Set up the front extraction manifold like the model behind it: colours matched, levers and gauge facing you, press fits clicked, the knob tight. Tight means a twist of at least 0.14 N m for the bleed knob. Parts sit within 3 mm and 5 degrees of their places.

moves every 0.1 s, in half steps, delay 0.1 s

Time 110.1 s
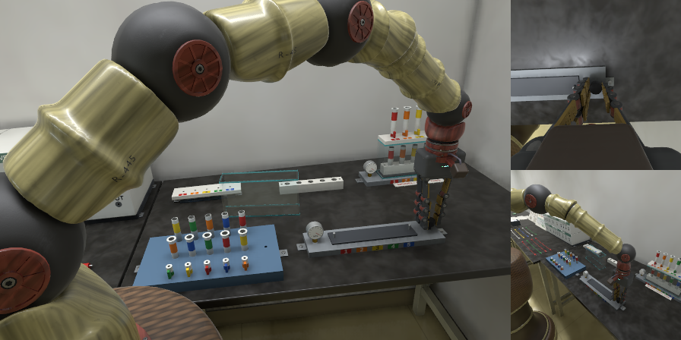C525 R593627423499600500600501506025e520507367

hold
hold
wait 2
R497496496500544500500
R497496496500590500500
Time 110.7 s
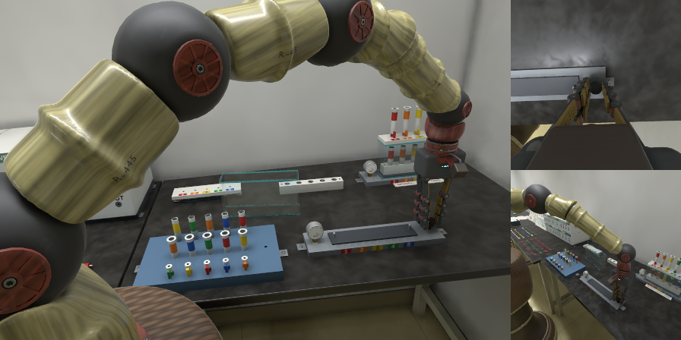C525 R593627423499600500600501493025e520506367

R497496496500608500500
R498496498500608500500
R498496498500608500500
R498496498500608502500
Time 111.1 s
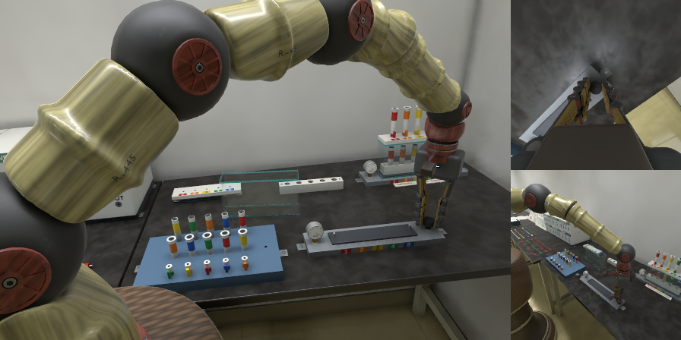C525 R593627423499600500564501423025e520506367

R498496498500608502500
R498496498498608500500
R498496498498608500500
R500496498500610502500
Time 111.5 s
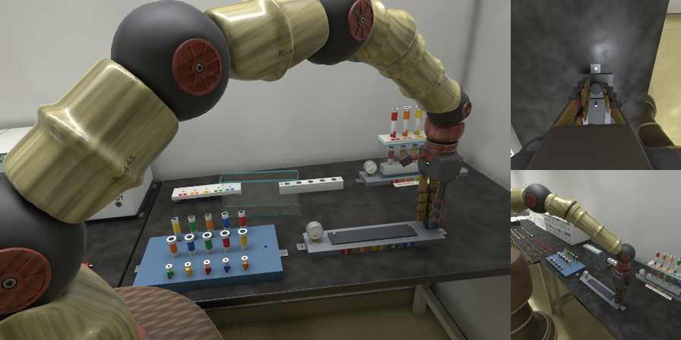C525 R593627423499600500488500401025e520506367

R500496498500610502500
R500496498498608500500
R500496498498608500500
R500496498498608502500
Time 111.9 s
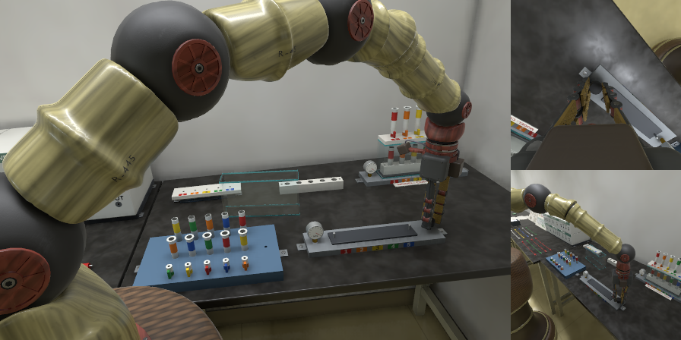C525 R593627423499600500419499441025e520506367

R500496498500608502500
R500496498500608502500
R500496498498608502500
R500496498498606502500
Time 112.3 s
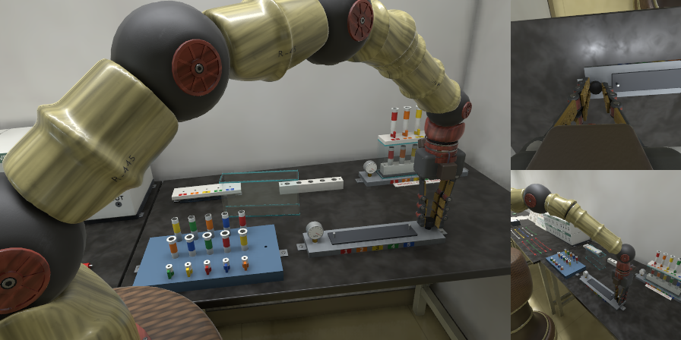C525 R593627423499600500402499517025e520506367

R499496496500590500500
R499496496500566500500
R499496496500536500500
hold
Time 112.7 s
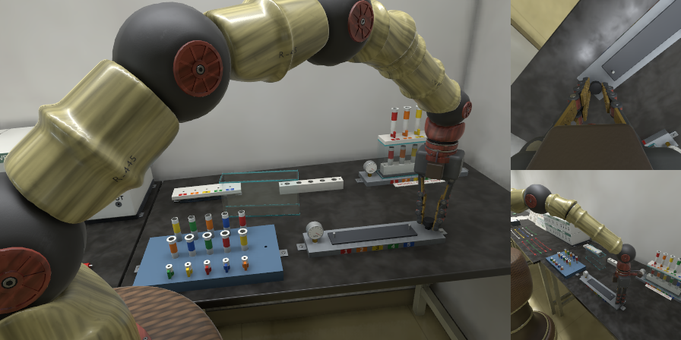C525 R593627423499600500422499563025e520506367

hold
R499496496500500500511
hold
hold
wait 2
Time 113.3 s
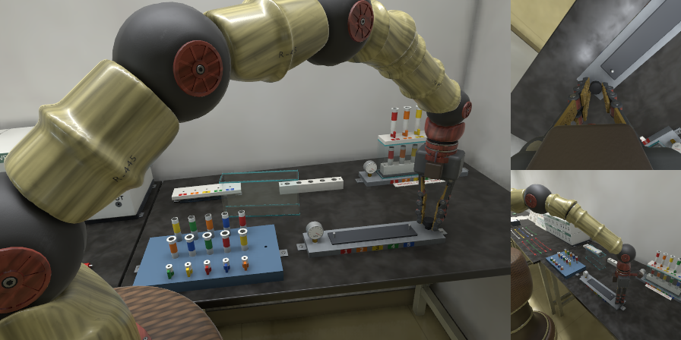C525 R593627423499600500423499564026e520506367

R498496498
hold
hold
R497496496500492500500
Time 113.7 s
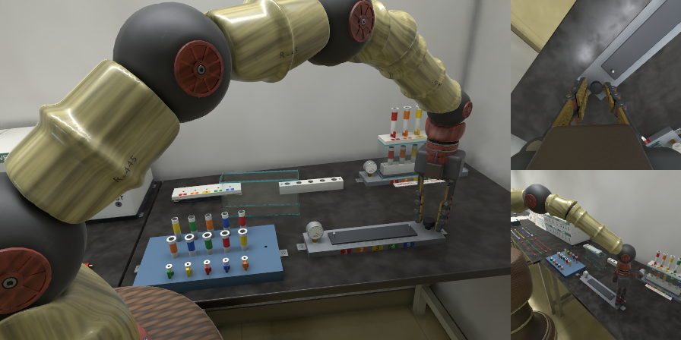C525 R593627423499600500423499564036e520506367

R497496496502454500500
R500496498502414500500
R500496498502396500500
R498496498500394500500
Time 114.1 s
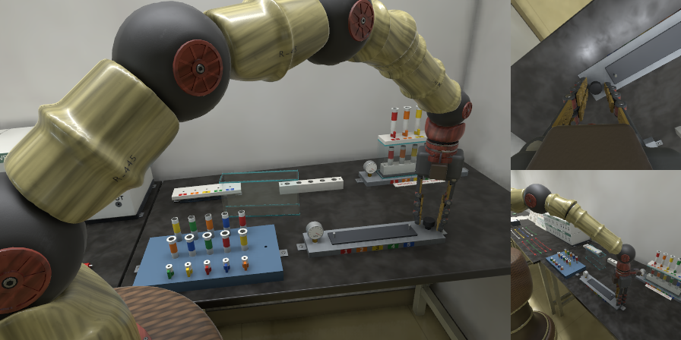C525 R593627423499600500403499525036e520506367

R497496496500392500500
R497496496502392500500
R499496496502392500500
R499496496502392500500
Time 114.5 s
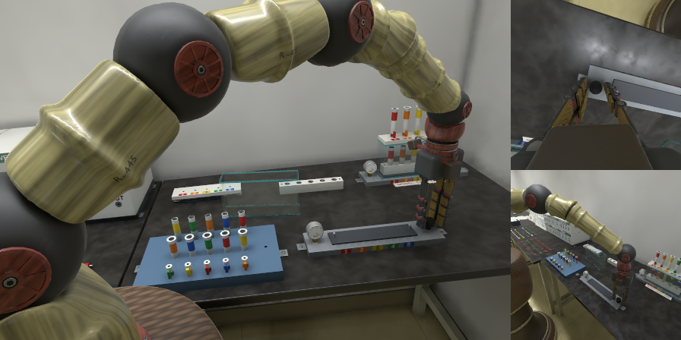C525 R593627423498600500415499448036e520506367

R498496498502392500500
R498496498502392500500
R498496498502392498500
R499496496500392498500
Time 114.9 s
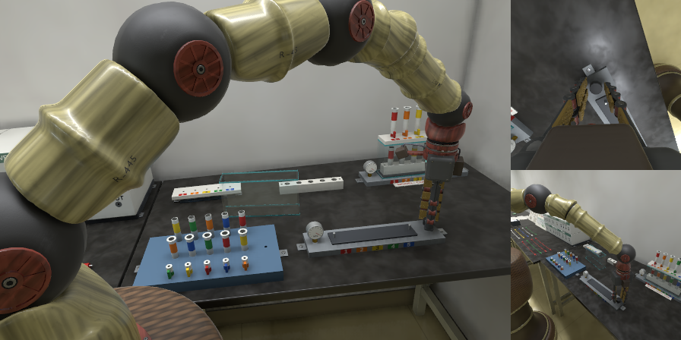C525 R593627423498600500480500402036e520506367

R499496496500392500500
R500496498500392500500
R498496498502392500500
R498496498502392500500
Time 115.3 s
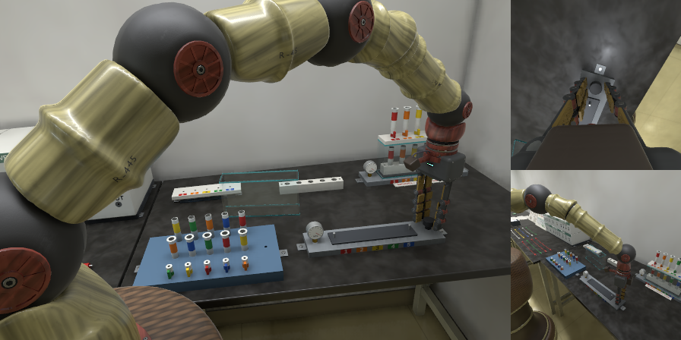C525 R593627423499600500557501418036e520507367

R499496496502392500500
R499496496502392500500
R497496496502392498500
R498496498500392498500
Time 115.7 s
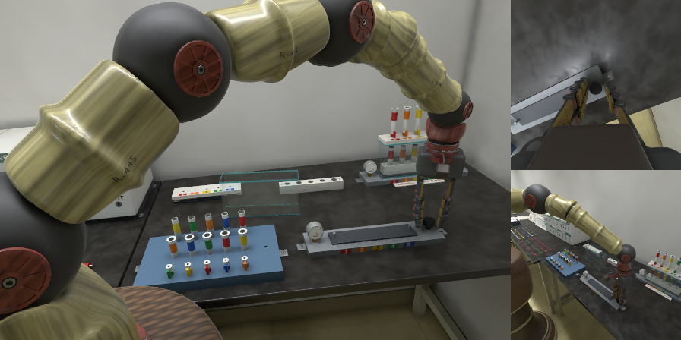C525 R593627423498600500599502485036e520506367

R498496498500392498500
R500496498502392500500
R497496496502392500500
R497494496502396500483
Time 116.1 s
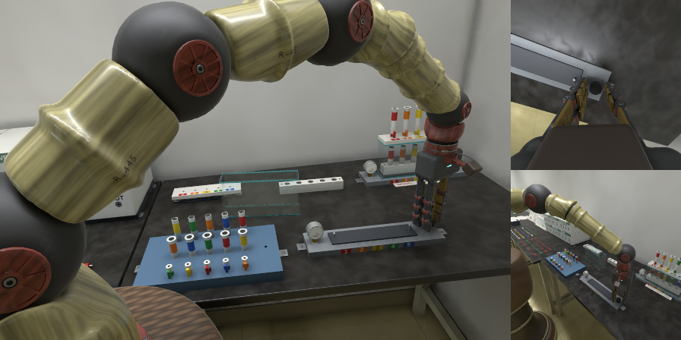C525 R593627423498600500579501562036e520506367

R498494498500414500500
R500496498500436500500
R500498498500464500500
hold
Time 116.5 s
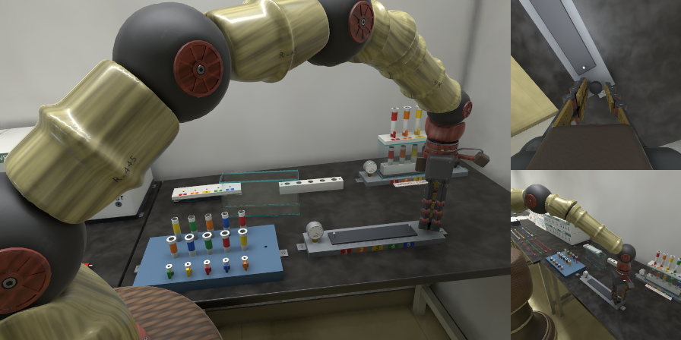C525 R593627423498600500532501595032e520507367

R497496496502498500500
hold
hold
hold
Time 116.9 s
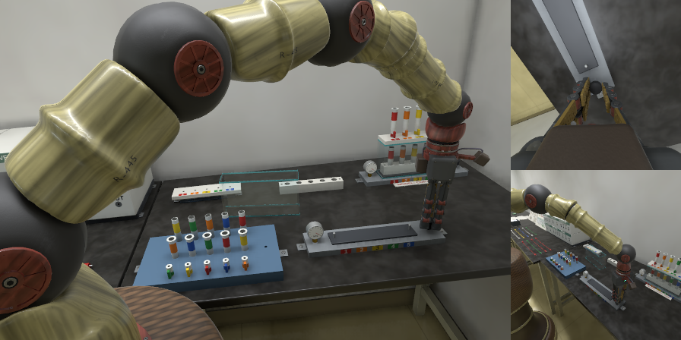C525 R593627423498600500530500595025e520506367

R497496496500546500490
R497496496500590500500
R497496496498608500500
R498496498498608500500
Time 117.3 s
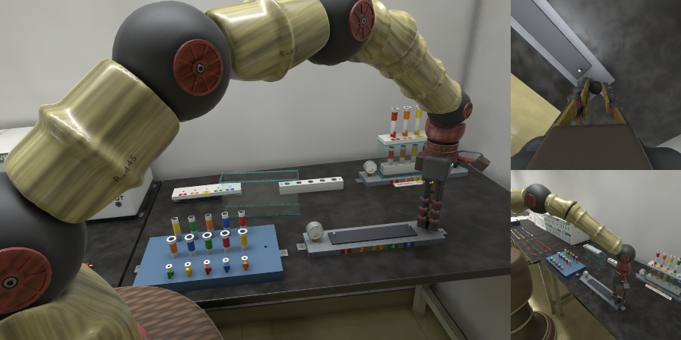C525 R593627423499600500574501567025e520506367

R498496498498608500500
R498496498500608502500
R498496498500608502500
R498496498500608502500
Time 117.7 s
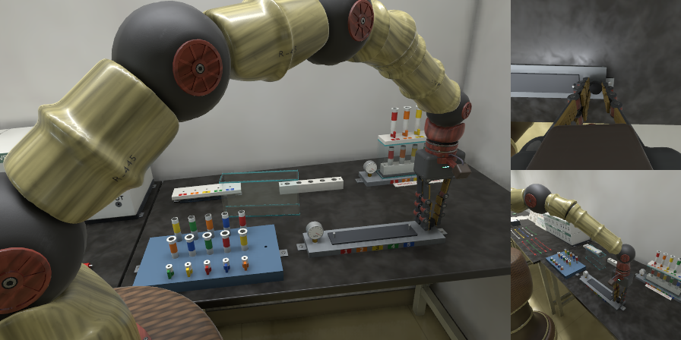C525 R593627423499600500600501493025e520506367

R498496498500610502500
R498496498500610502500
R498496498500608502500
R498496498500608502500
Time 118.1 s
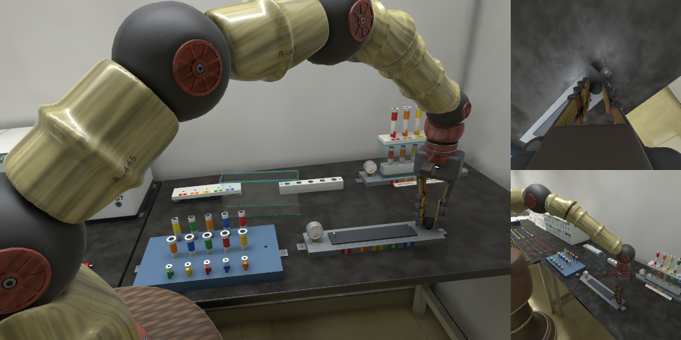C525 R593627423499600500563500422025e520506367

R500496498500608502500
R500496498500608502500
R500496498500608500500
R500496498500608500500
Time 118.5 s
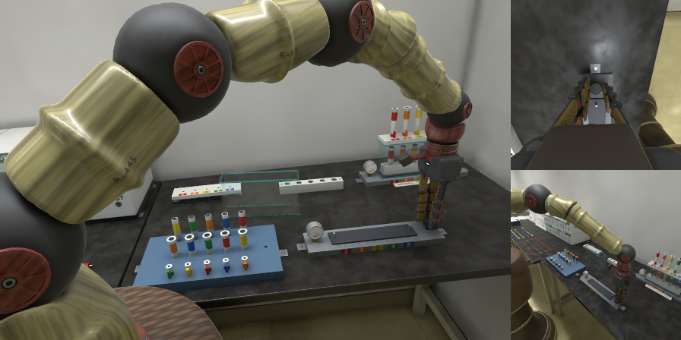C525 R593627423499600500487500401025e520506367

R500496498500608500500
R500496498498608500500
R500496498498608500500
R500496498498608500500
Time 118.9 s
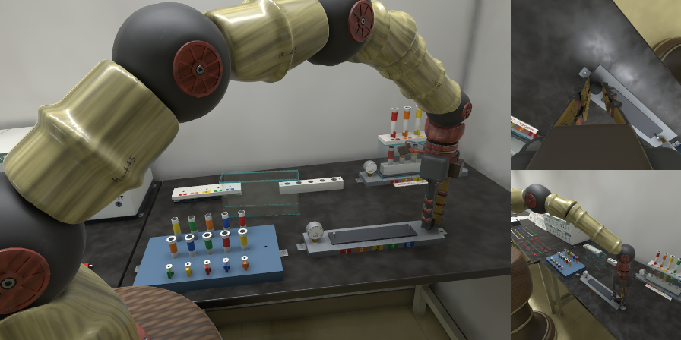C525 R593627423499600500419499441025e520506367

R500496498498610500500
R499496496500610502500
R499496496500608502500
R499496496498604502500
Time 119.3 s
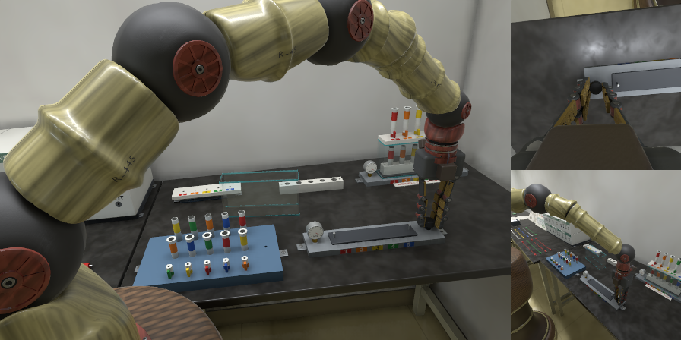C525 R593627423499600500402499519025e520506367

R499496496498588502500
R497496496500566500500
R497496496500536500500
R499496496500512500500
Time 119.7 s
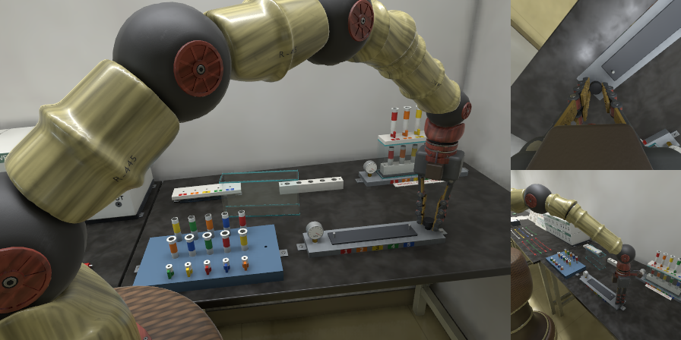C525 R593627423499600500423499564025e520506367

hold
hold
R499496496500500500511
hold
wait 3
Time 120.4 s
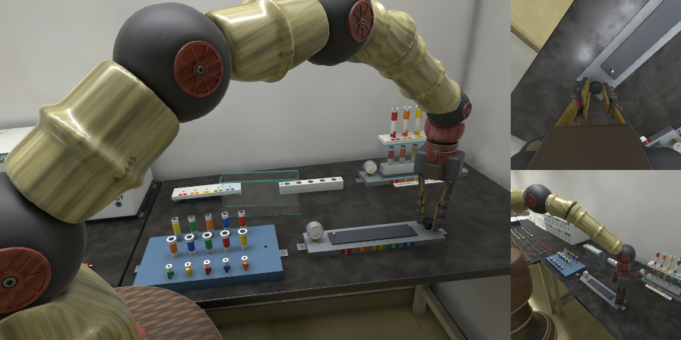C525 R593627423499600500424499565025e520506367

hold
hold
hold
R498496498500476500500
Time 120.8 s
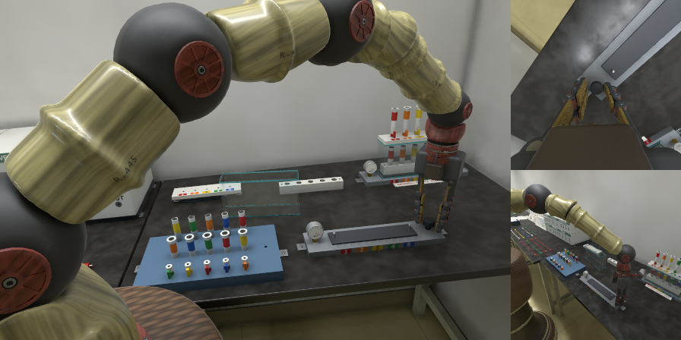C525 R593627423499600500424499564036e520506367

R498496498500432500500
R498496498502402500500
R498496498502394500500
R499496496502392500500
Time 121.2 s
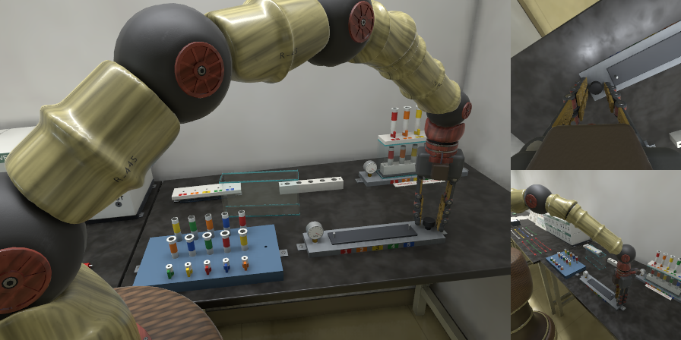C525 R593627423499600500401499517036e520506367

R499496496502392500500
R497496496500392500500
R497496496500392500500
R498496498502394500500
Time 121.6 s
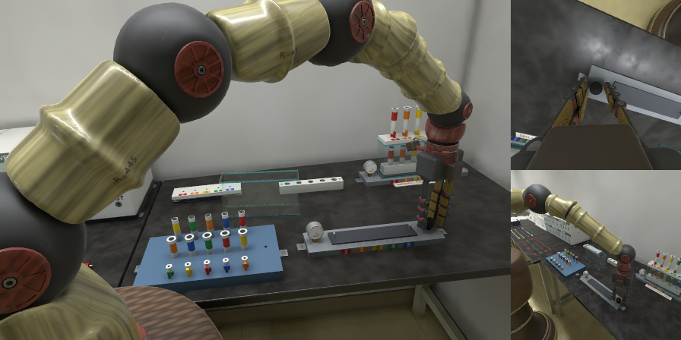C525 R593627423498600500420498440036e520507367

R500496498502394500500
R499494496502392498500
R497496496502392500500
R498496498500392500500
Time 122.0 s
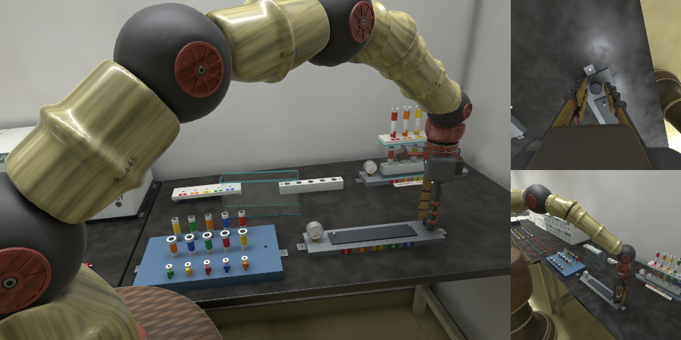C525 R593627423499600500488500401036e520506367

R500496498500392500500
R500496498502394500500
R497496496502394500500
R497496496502392498500
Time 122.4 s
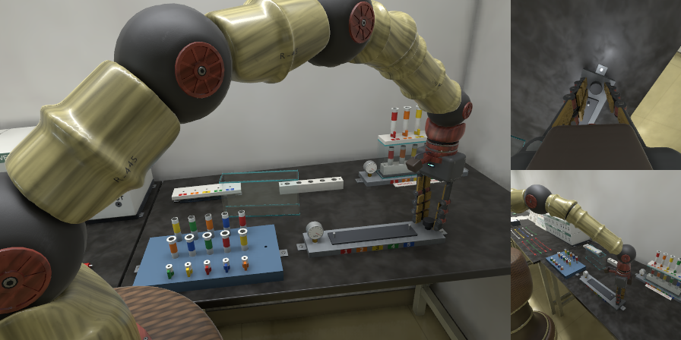C525 R593627423498600500563501422036e520507367

R498496498502392498500
R498496498500392500500
R500496498500392500500
R500496498502392500500
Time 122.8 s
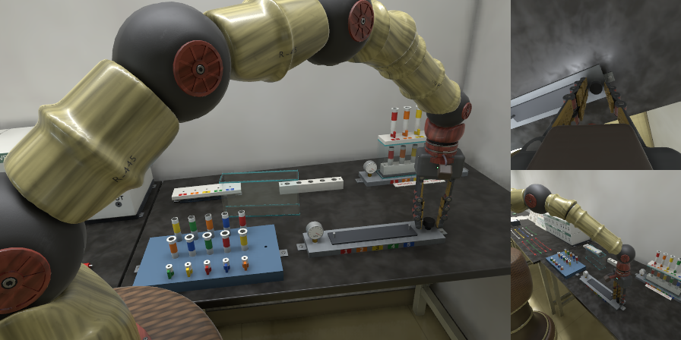C525 R593627423498600500600502493036e520507368

R499496496502394500500
R497496496502394498500
R497496496502392498500
R498496498500402500483
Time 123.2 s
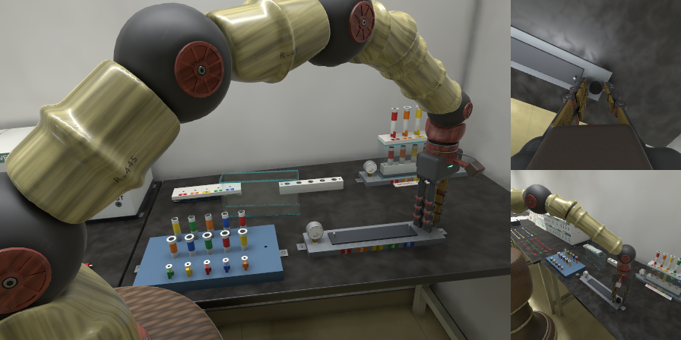C525 R593627423499600500575501567036e520506367

R500494498500422500500
R500496498502450500500
R497496496502478500500
R497496496
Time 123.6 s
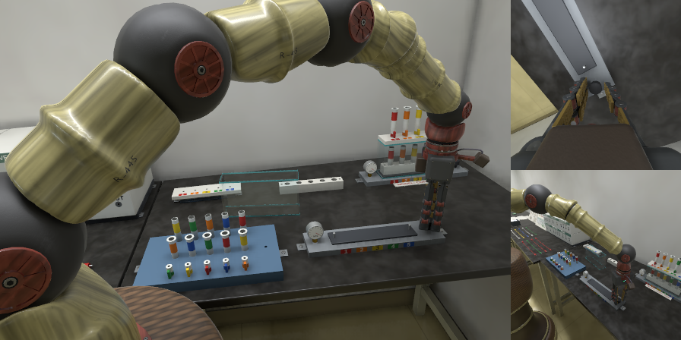C525 R593627423498600500533500594034e520506367

hold
hold
hold
hold
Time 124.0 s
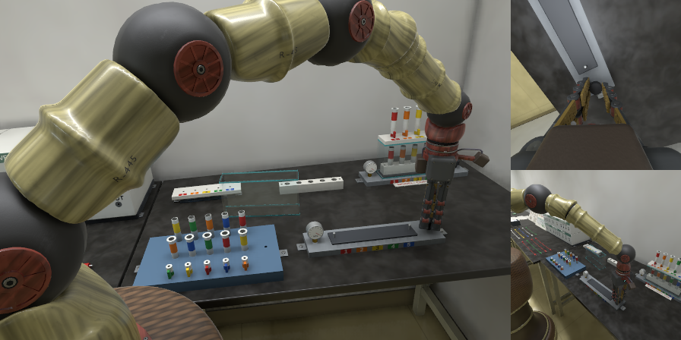C525 R593627423498600500533500594025e520506367

R497496496500546500490
R497496496498590500500
R499496496498606500500
R497496496498608500500
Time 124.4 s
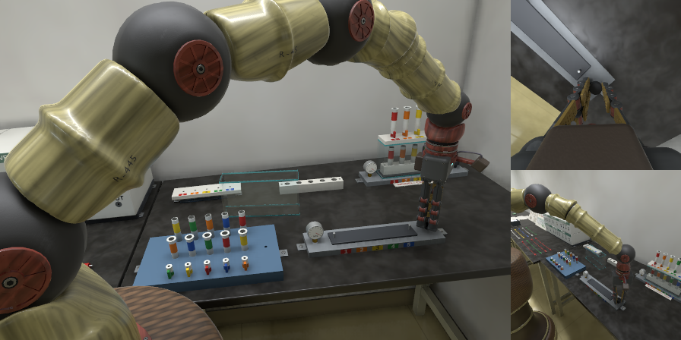C525 R593627423499600500576501565025e520506367

R497496496498608502500
R497496496500608502500
R497496496500608502500
R497496496498608502500
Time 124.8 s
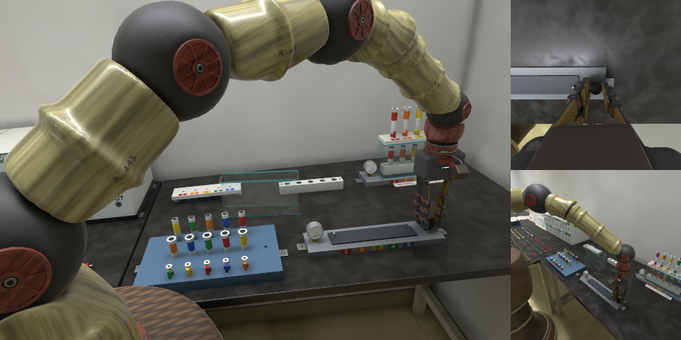C525 R593627423499600500599501490025e520506367

R497496496498606502500
R497496496500608502500
R497496496500608502500
R498496498500602502500
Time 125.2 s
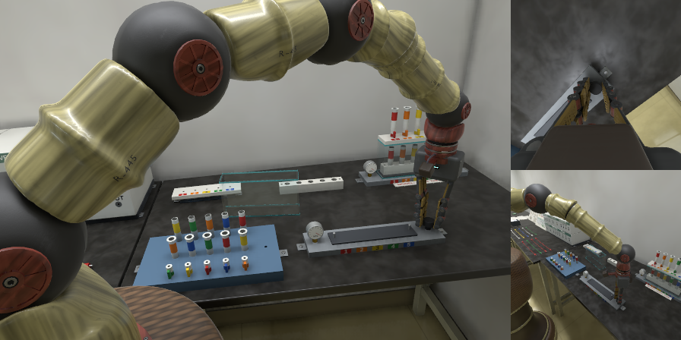C525 R593627423499600500561500421025e520506367

R498496498500578502500
R498496498500552502500
R498496498500538502500
R498496498500536500500
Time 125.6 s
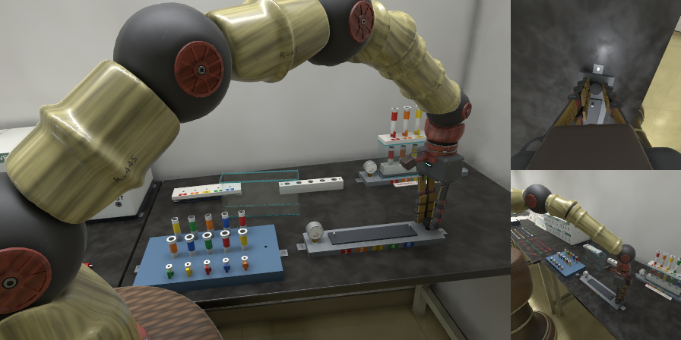C525 R593627423499600500520500402025e520507367

R498496498500536500500
R498496498500540500500
R498496498500564500500
R498496498500592500500
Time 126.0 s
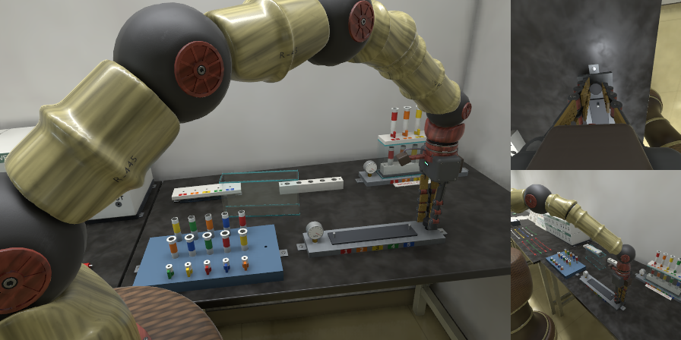C525 R593627423499600500484500401025e520506367

R498496498500604500500
R498496498500608500500
R498496498500608502500
R500496498500608502500
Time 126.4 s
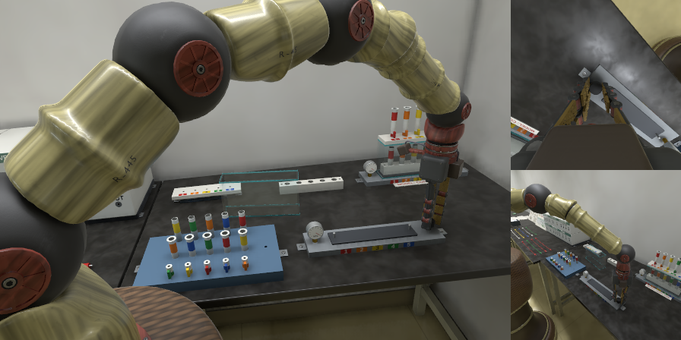C525 R593627423499600500418499442025e520506367

R500496498498608502500
R500496498498608502500
R500496498498606502500
R500496498500604500500
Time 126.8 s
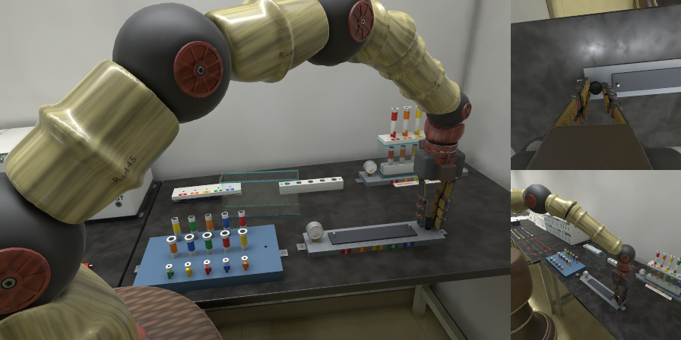C525 R593627423499600500402499519025e520507368

R500496498500588500500
R500496498500566500500
R500496498500536500500
hold
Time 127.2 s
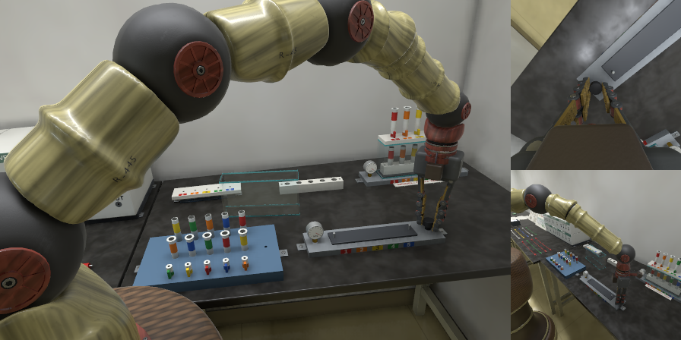C525 R593627423499600500423499564025e520507368

hold
R500496498500500500511
hold
hold
hold
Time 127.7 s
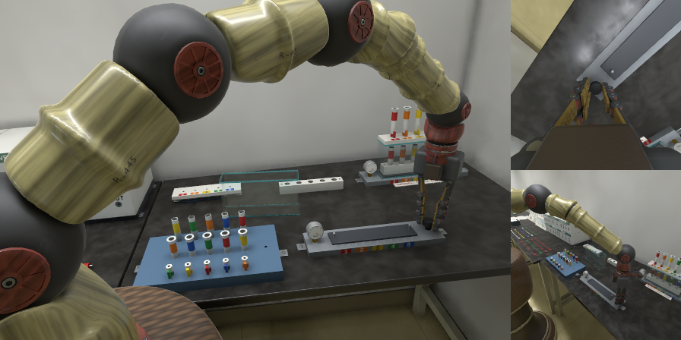C525 R593627423499600500424499565026e520507368

R497496496
hold
R497496496500492500500
R497496496502456500500
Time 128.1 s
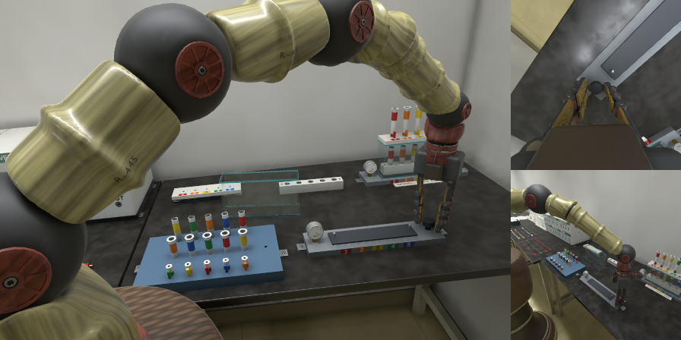C525 R593627423499600500423499564036e520507368

R500496498502416500500
R499496496500396500500
R497496496500394500500
R498496498502394500500
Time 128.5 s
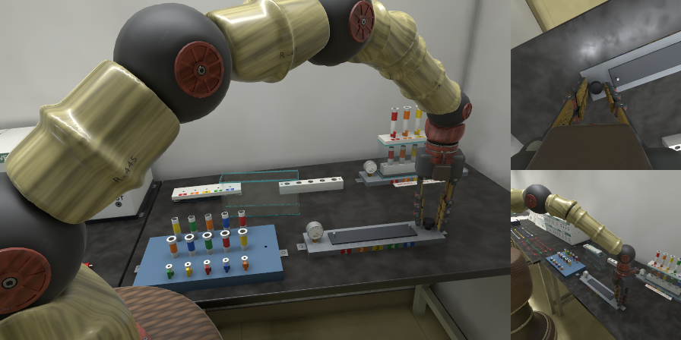C525 R593627423499600500400499508036e520507367

R498496498502394500500
R499496496500394500500
R499496496500394500500
R500496498502394500500
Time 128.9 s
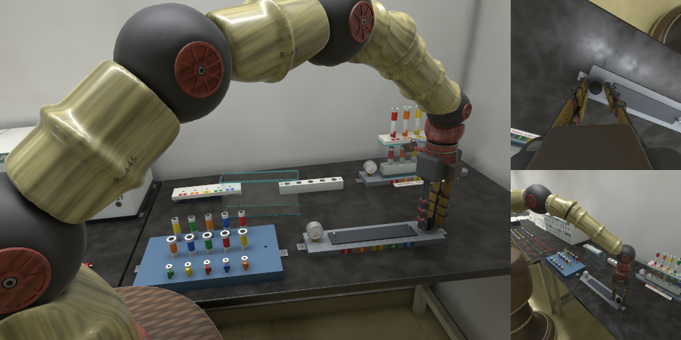C525 R593627423498600500425499434036e520507368

R498496498502394500500
R497496496502394500500
R497496496502394500500
R499496496502394500500
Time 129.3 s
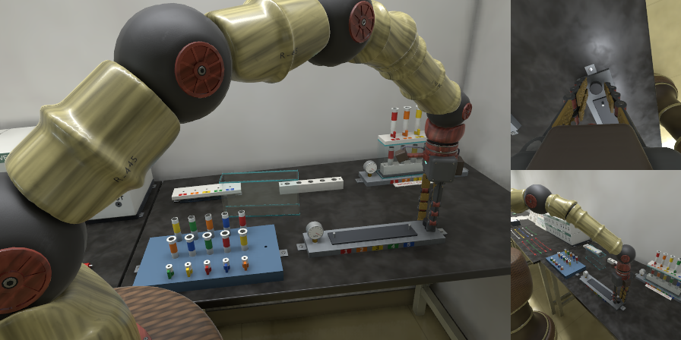C525 R593627423498600500495500400036e520507367

R500496498500394498500
R500496498500394498500
R498496498502394500500
R497496496502394500500
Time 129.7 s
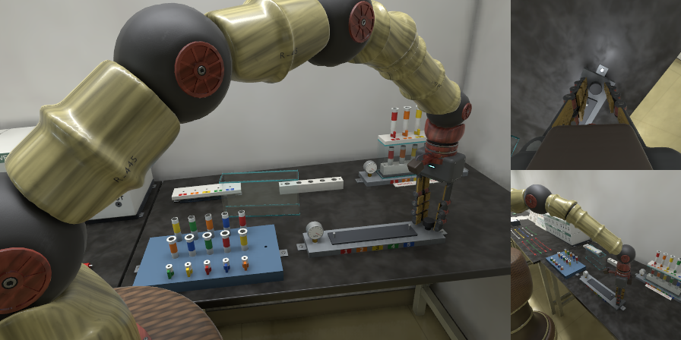C525 R593627423499600500568501427036e520507367

R497496496500394500500
R498494498500394500500
R500496498502394500500
R500496498502394498500
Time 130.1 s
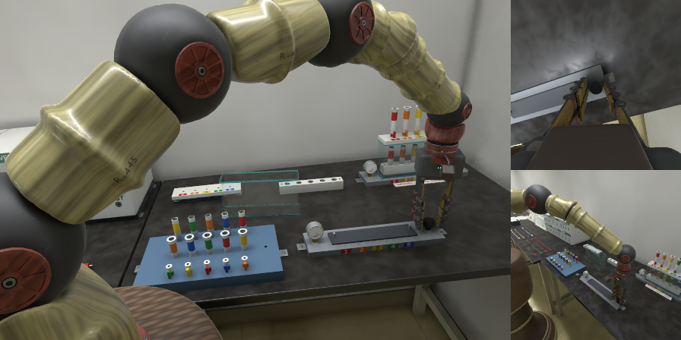C525 R593627423498600500600502497036e520507367

R497496496502394498500
R498496498502394500500
R500496498500398500483
R500496498500414500500
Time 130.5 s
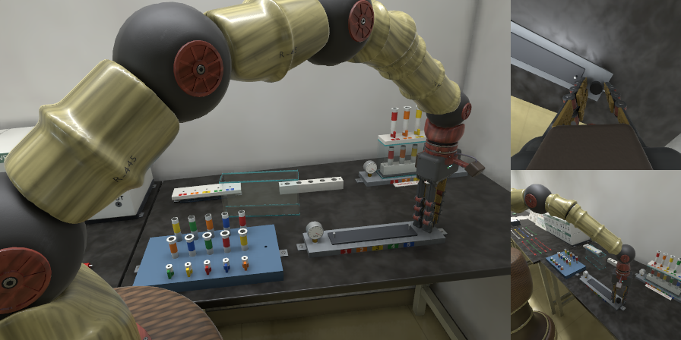C525 R593627423498600500572501569036e520507367

R498496498502436500500
R497496496502464500500
hold
hold
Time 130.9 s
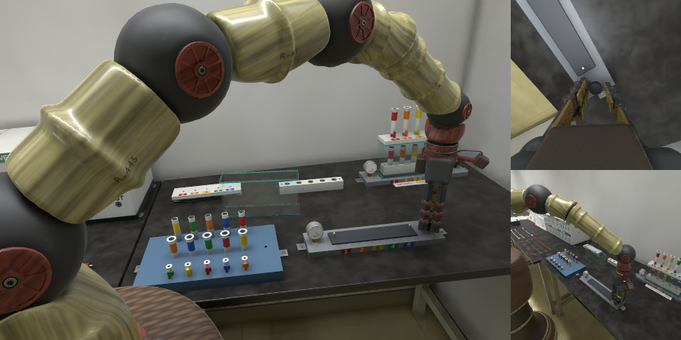C525 R593627423498600500539500592029e520507367

hold
hold
hold
R497496496500544500490
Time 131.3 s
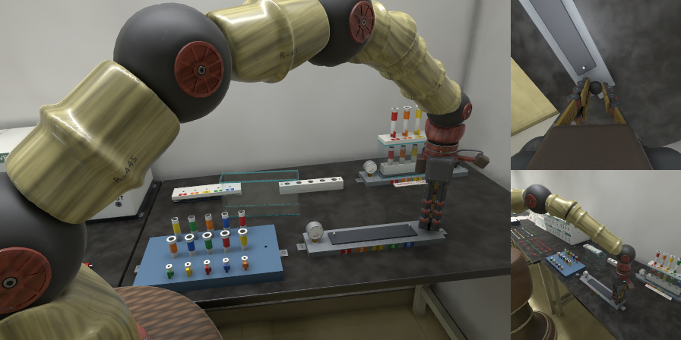C525 R593627423498600500539500592025e520507367

R497496496498590500500
R497496496498606500500
R497496496498606500500
R497496496500606502500
